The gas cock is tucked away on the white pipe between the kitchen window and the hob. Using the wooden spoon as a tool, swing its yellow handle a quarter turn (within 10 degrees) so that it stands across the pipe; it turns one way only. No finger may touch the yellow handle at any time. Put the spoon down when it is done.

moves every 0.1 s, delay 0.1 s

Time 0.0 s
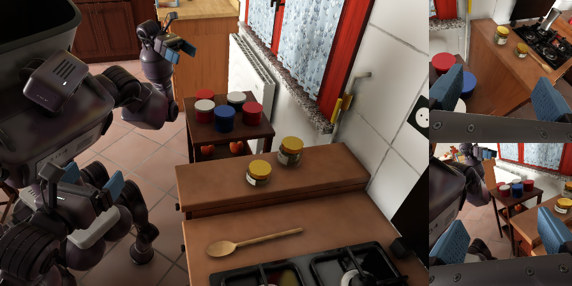C541 R440606350527507596596496473094e391679290 L474609496580529448449488415094e444681517

hold
R499496501e496493496 L498496501499500499500
R497487502499500499500e489480492 L494488504498500497500e502492499
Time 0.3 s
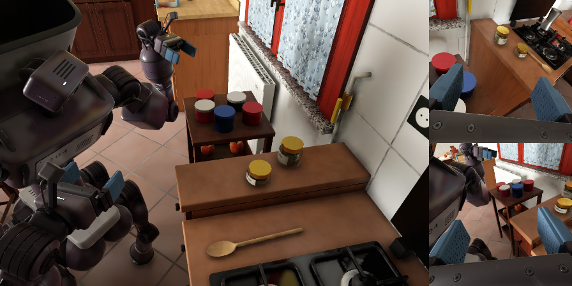C541 R440606350527507596596496473094e391679290 L474609496580529448449488415094e444681517

R496477502499500498500e483466491 L487476508496500494500e503484498
R496471502499500498500e481460493 L482467512495500492500e504478500
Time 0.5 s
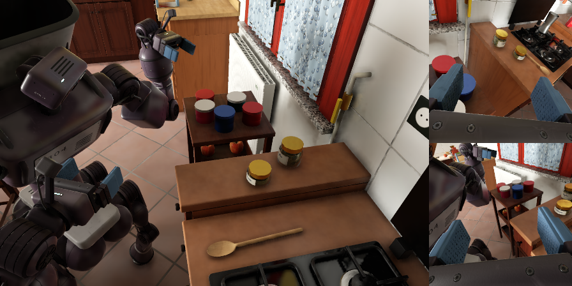C541 R440602351527507596596495473094e389675288 L473605497581525447449488415094e445680517

R498471501e482460496 L480464514494500491500e504475502
R501476500e482465499 L482467512495500492500e503477501
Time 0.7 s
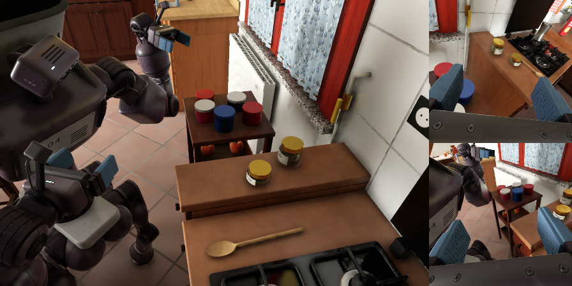C541 R439596351527508596596493473094e386666286 L468597500583518447448488415094e446675517

R501479499e482468502 L483470511495500492500e503478499
R501481499e482470503 L484472511495500493500e503478498
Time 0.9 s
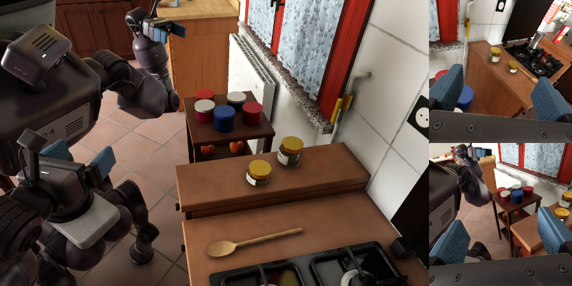C541 R439590351527507596596494473094e380655286 L463589503584509446447487416094e447668517

R503485498501500501500e480472504 L485475510496500494500e503479496
R504493497501500502500e478476506 L490483507497500496500e502484491
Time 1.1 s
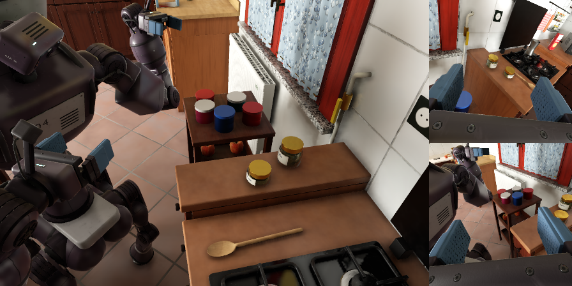C541 R439587351527507596596494473094e378652286 L461584505584504446447487416094e447665517

R504501497501501502500e484487503 L496493502
hold
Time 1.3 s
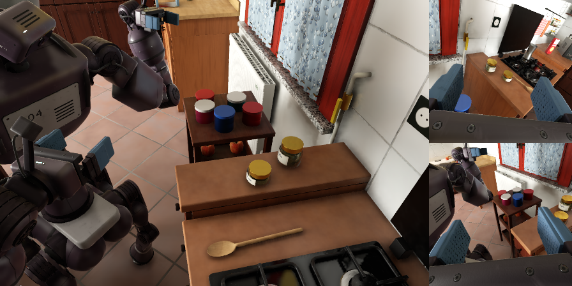C541 R440585351527507596596495473094e374647288 L459581506584501446446487417094e447662516

hold
hold
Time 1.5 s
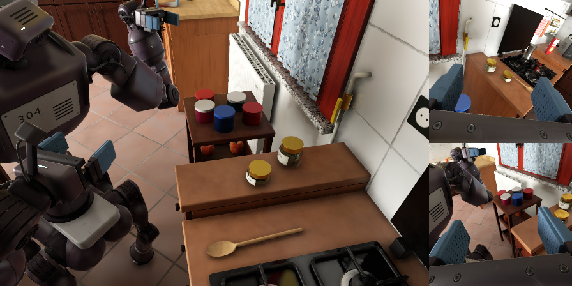C541 R441587350527506596596497473094e372646288 L460582505584502446446487417094e448662515

hold
L507495500502501503500e521486502
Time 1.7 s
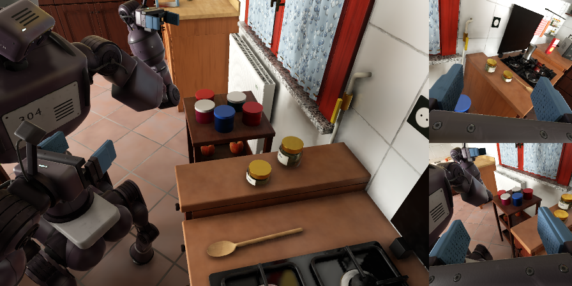C541 R440586350527507596596496473094e372646288 L459581506584501446446487417094e448662515

L518491497504503507497e516482511
L528487494506505511500e488484528
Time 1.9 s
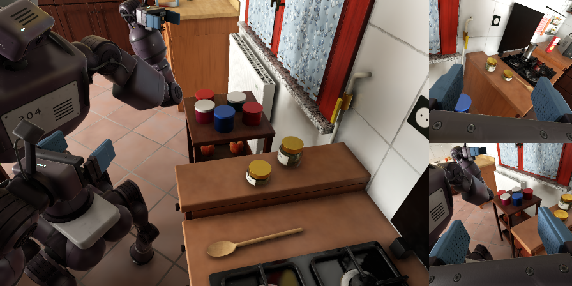C541 R440586350528507596596496473094e372646288 L461580506583505445446487417094e450660515

L533486491508505514494e463483542
L540488486509505515500e459474548
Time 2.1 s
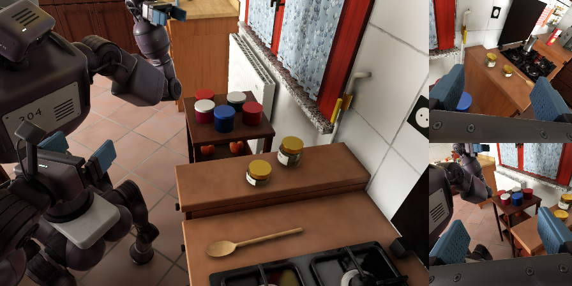C541 R440586350527507596596496473094e372646288 L467578504580515442443486419088e449656520

L544492480509505515497e466465546
L545500475508504514500e486465533
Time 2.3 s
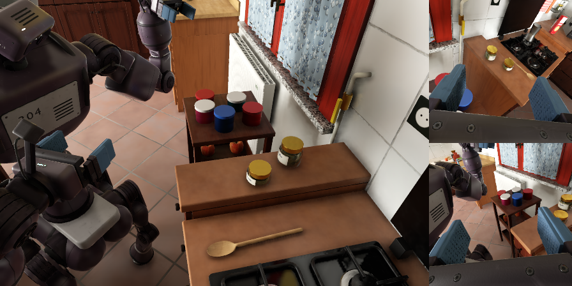C541 R440586350528507596596496473094e372646287 L479575499574531440441484420085e438647535

L544505471508503512497
L541511467507501510500
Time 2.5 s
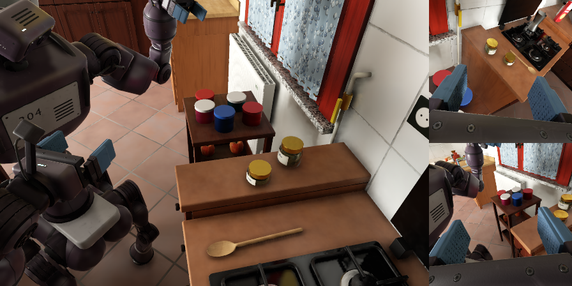C541 R440586350528507596596496473094e372646287 L485576495570539440441484421082e437643538

L538515463506499508500
L535518462505498506500
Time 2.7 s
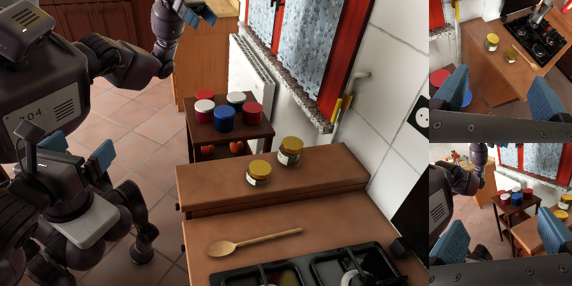C541 R440586350528507596596496473094e372646287 L496579486566548442442483420082e442636540

L532521461505497505495
L529523460505496503500
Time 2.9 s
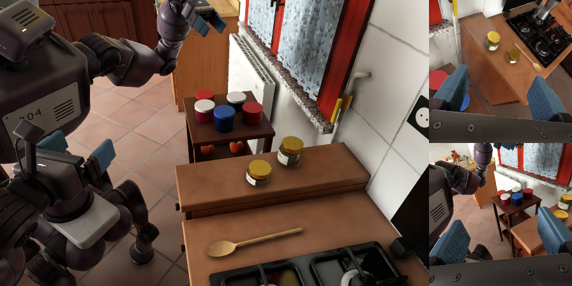C541 R440586350528507596596496473094e372646287 L501582480565551444443484419077e444634541

L527524459505495502500
L525526458504494502500
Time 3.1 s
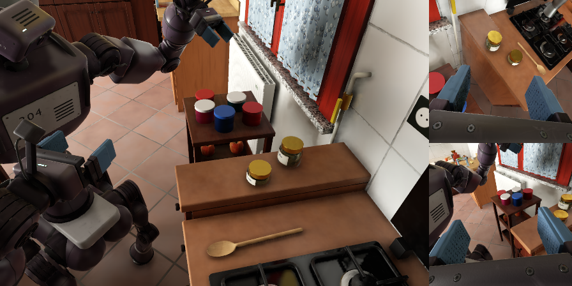C541 R440586350528507596596496473094e372646287 L507587472566555448446486417077e447631541

L523527458504493501495
L521528458504493500500
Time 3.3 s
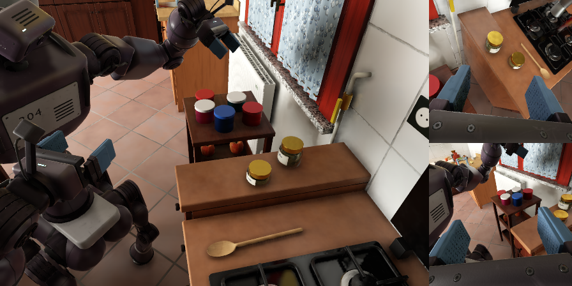C541 R440586350528507596596496473094e372646287 L512593463567558453450487414072e451627540

L520527458504492500500
L518528457503492500500
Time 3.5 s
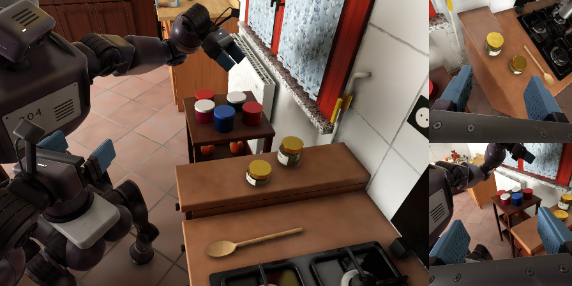C541 R440586350528507596596496473094e372646287 L518600452570560460457490410072e459620538

L517528457503492499495
L514526460503492499500e534467482
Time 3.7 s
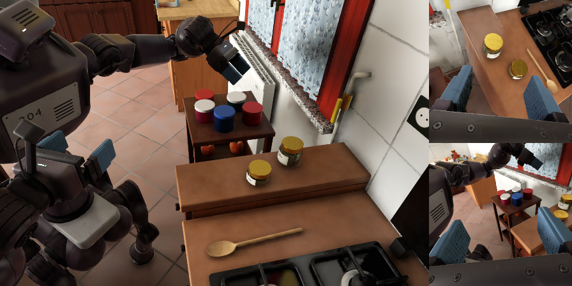C541 R440586350528507596596496473094e372646287 L521606443572560465462492408067e466614535

L511523464503492499500
L510522467502492499500
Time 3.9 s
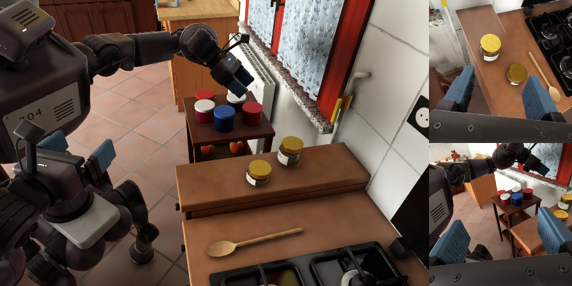C541 R440586350528507596596496473094e372646287 L523610437573561470466494406067e470611533

L509522469502493499500e530510466
L508522469502493499496e528526460
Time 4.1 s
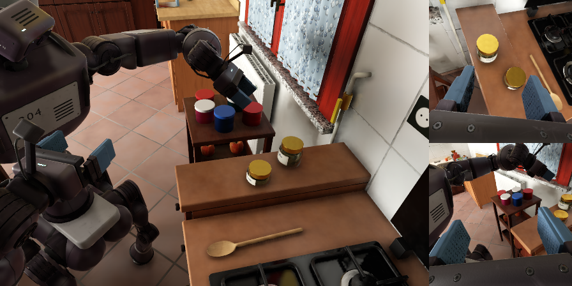C541 R440586350528507596596496473094e372646287 L525614431576561475472496404067e477606528

L507524465502492499500e528533453
L508527460502491499497
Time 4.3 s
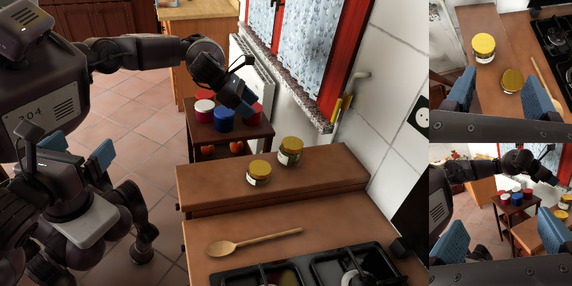C541 R440586351527507596596496473094e372646288 L527619424577560480477498403063e483612519

L508530456503490499500e526525443
L506530456503489499500e525508445
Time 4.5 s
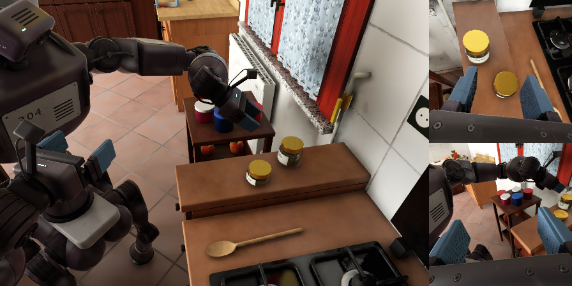C541 R440586350528507596596496473094e372646287 L529625415579560487484499401060e489619508

L504529456503489498500e524497447
L502530457502490499495e521495447
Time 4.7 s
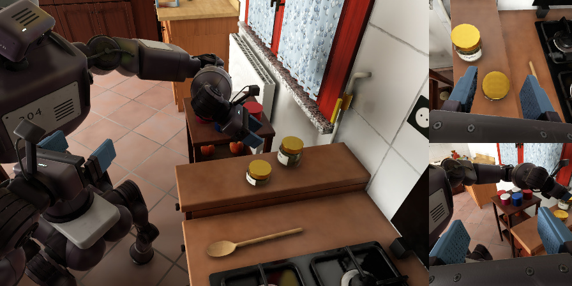C541 R440586350528507596596496473094e372646287 L530631406580560495492502400060e494621497

L502532457502490499500e517495446
L501532458501490499500e514493444
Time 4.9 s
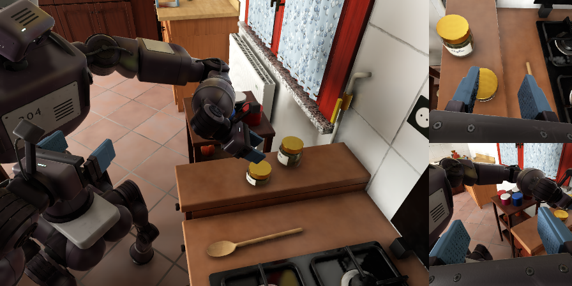C541 R440586350528507596596496473094e372646287 L531638397581559502500504400055e499620485

L498531458501490499500e510492444
L496533459501490499495e506493443
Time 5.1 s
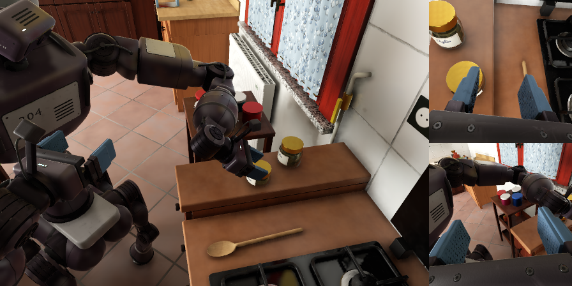C541 R440586350528507596596496473094e372646287 L531645388581558509508505400055e502619474

L495534459500491499500e503493444
L493536461499492499500e499494445
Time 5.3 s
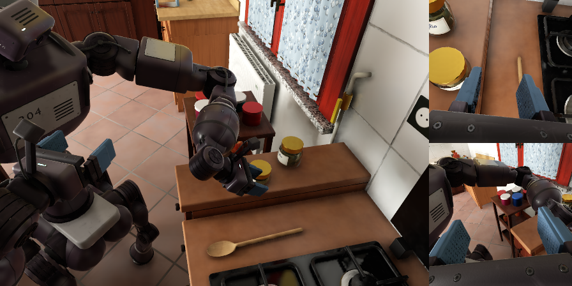C541 R440586350528507596596496473094e372646287 L530652379580557515515505401050e503617461

L491537462498494499500e495495447
L489538464497495499500e492496449
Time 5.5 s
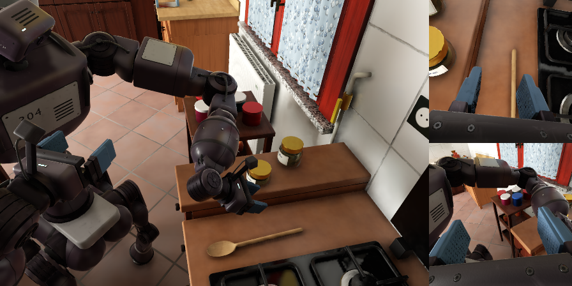C541 R440586350528507596596496473094e372646287 L529660371580557520521505402050e503616450

L489534470497496499500e491498457
L491527477497498499500e492499468
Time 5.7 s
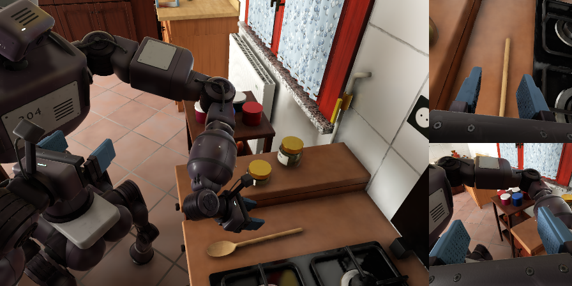C541 R440586350527507596596496473094e372646287 L527668364580557521524502403050e502615439

L494516486e494499482
Le497499493
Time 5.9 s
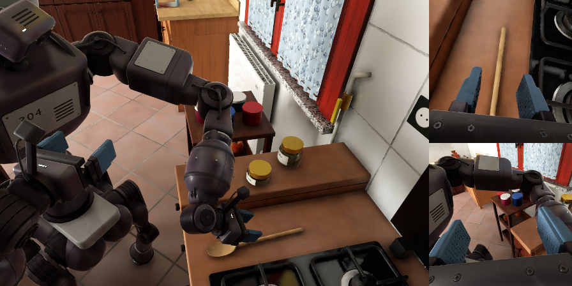C541 R440586350527507596596496473094e372646287 L525673360580556522526500403050e500615431

hold
hold
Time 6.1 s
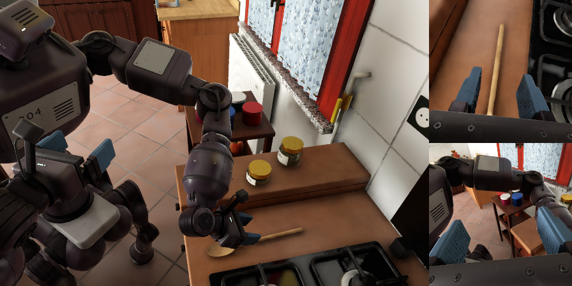C541 R440586350528507596596496473094e372646287 L524673359580556521526500403050e499615429

L501502500499500501497
L505505501e501497499
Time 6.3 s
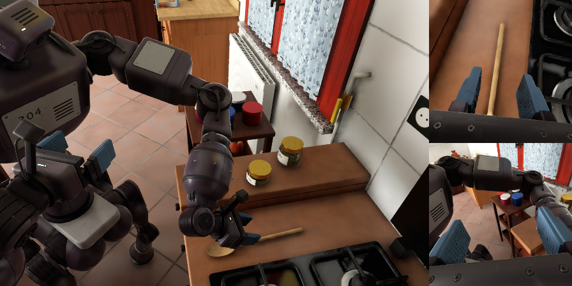C541 R440586350528507596596496473094e372646288 L524674359580557521526500403050e499615429

L510511503e501492496
L516518504500501500490e501491494
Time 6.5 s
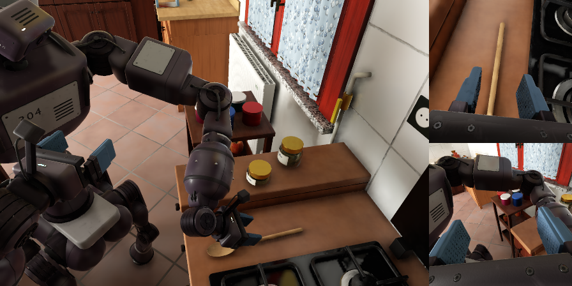C541 R440586350527507596596496473094e372646287 L526675359579557521526500403050e499615429

L520524506500501501488e499498496
L519524506e498506499
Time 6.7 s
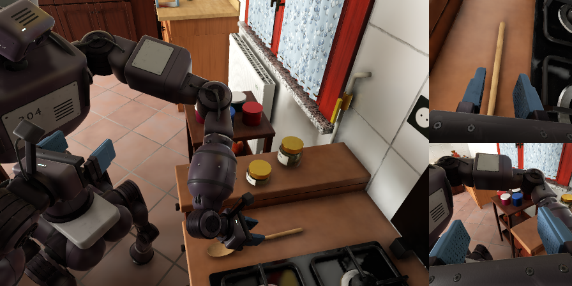C541 R440586350527507596596496473094e372646287 L529680360579557520525500403035e499613428

L516522506e497510500
L510519504
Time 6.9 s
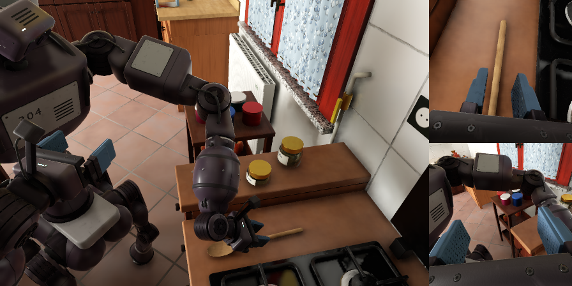C541 R440586350528507596596496473094e372646287 L533685362579558520525500403035e499614427

L506514502500501500465
L502508500
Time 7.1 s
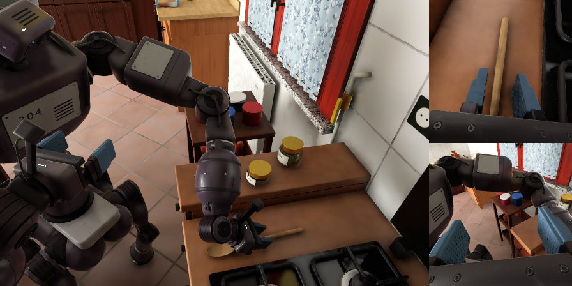C541 R440586350528507596596496473094e372646287 L536689362579558520525500403021e498617427

L501505501500500500500
hold
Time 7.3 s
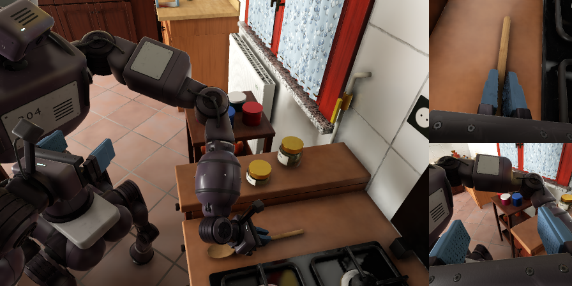C541 R440586350528507596596496473094e372646287 L536689362579558520524499403010e497617427

hold
hold
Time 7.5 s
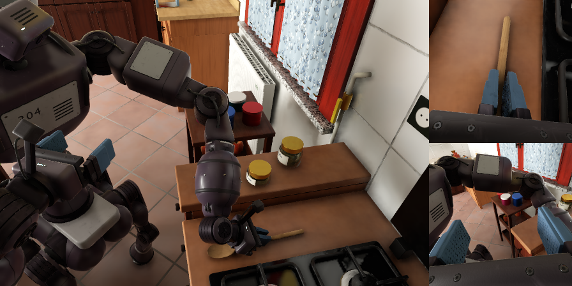C541 R440586350528507596596496473094e372646288 L536689362579558520524499403010e497617427

hold
L500494502
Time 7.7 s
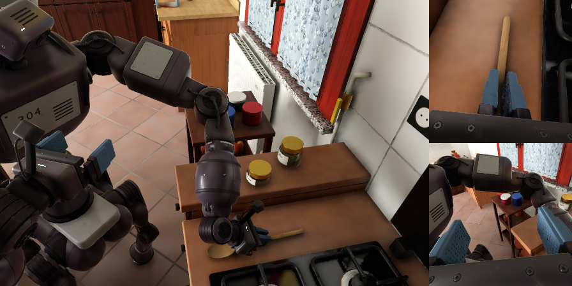C541 R440586350527507596596496473094e372646288 L536689362579558520524499403010e497617427

L500481502
L502461500
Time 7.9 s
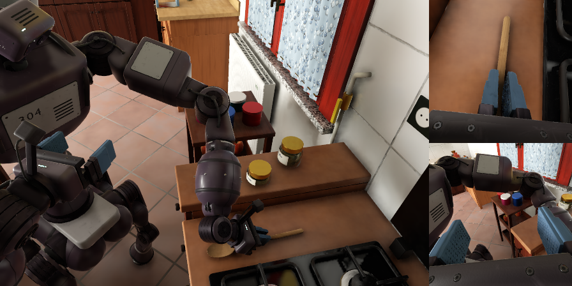C541 R440587350528506596596496473094e372646288 L536688363579558520524500403010e498617427

L501451500
L500457500
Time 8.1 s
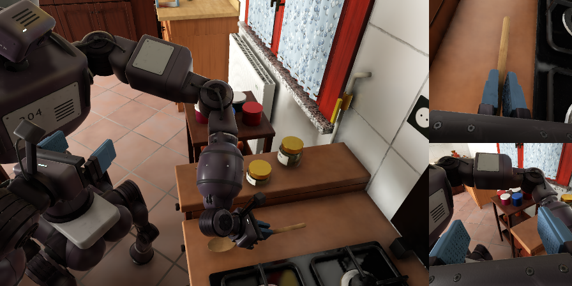C541 R440586350528507596596496473094e372646287 L536675362579558519524499403010e501609431

L500471500
L500485500
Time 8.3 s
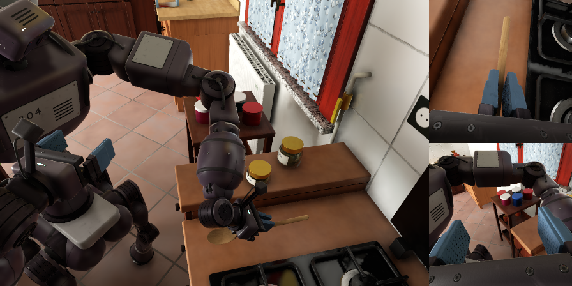C541 R440586350528507596596496473094e372646287 L536669363579558520524500403010e502605432

hold
hold
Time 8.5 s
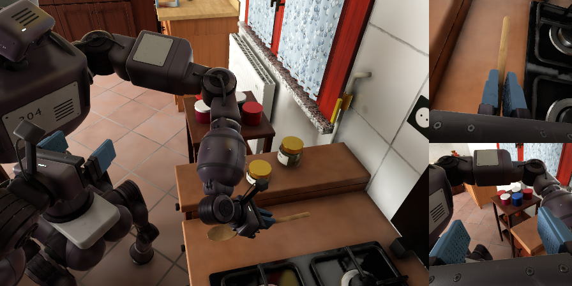C541 R440586350528507596596496473094e372646287 L536667362579558520524500403010e502604432

hold
hold
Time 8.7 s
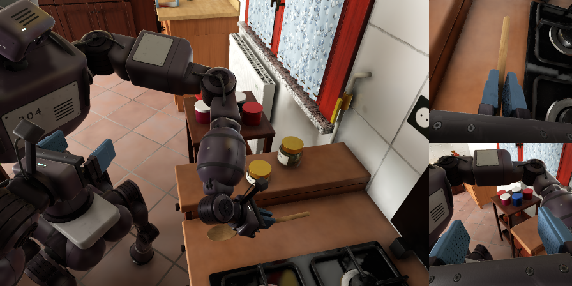C541 R440586350527507596596496473094e372646287 L536667363579558520525500403010e502604432

hold
L502492507
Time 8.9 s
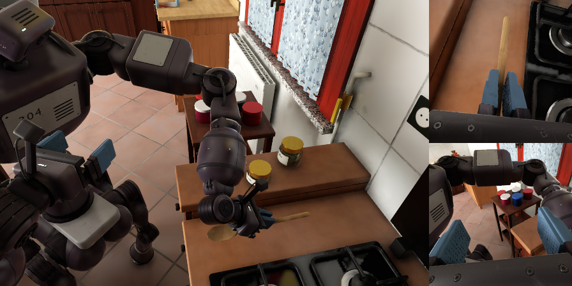C541 R440586350527507596596496473094e372646287 L536667362579558520525500403010e502604432

L505483515500500501500
L509472526e510475529
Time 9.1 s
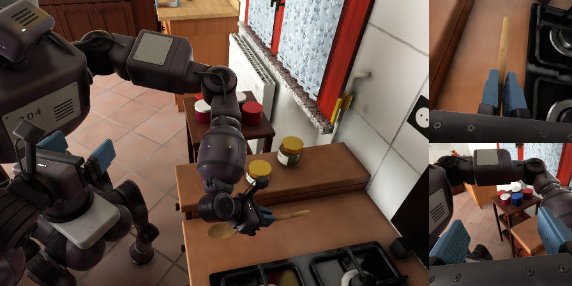C541 R440586350527507596596496473094e372646287 L537665364579558520524500403010e503603433

L511466534499500502500
L512465539499500502500
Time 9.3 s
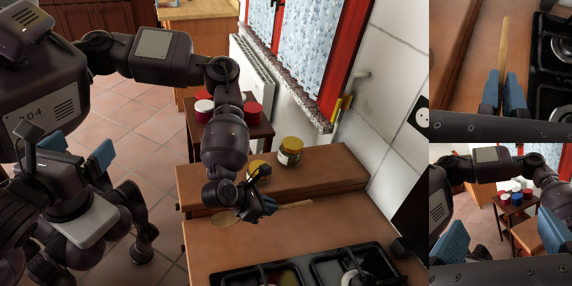C541 R440586350528507596596496473094e372646287 L539657372579559519524499403010e506595443

L512468542500500502500
L512472545500500502500
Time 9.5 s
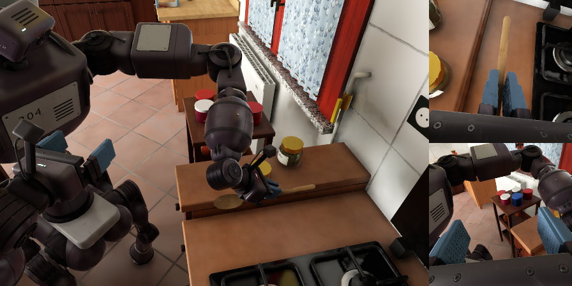C541 R440586350528507596596496473094e372646287 L541650381578560519524499403010e507590453

L512474547500500503500
L511478549500500503500e496477550
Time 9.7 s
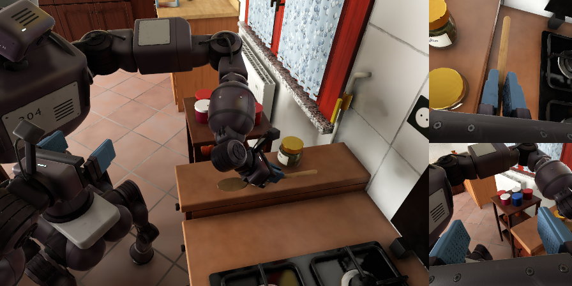C541 R440586350528507596596496473094e372646287 L543646388577561518524500403010e508588458

L511481550500501503500e493478549
L512486551499501503500e489482550
